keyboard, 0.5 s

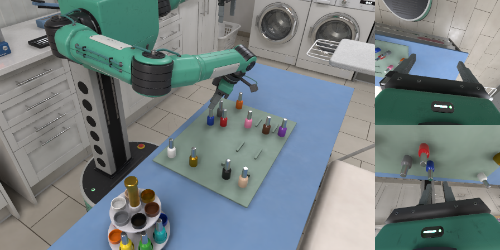R 100 599 910, -42 91 8, -21 -1 -98, 30. L 182 411 1347, 1 100 0, 52 0 86, 110. Base. Camera 721, 0 61 79, 100 -1 0

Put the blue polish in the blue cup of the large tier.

R> d2 r1 w14
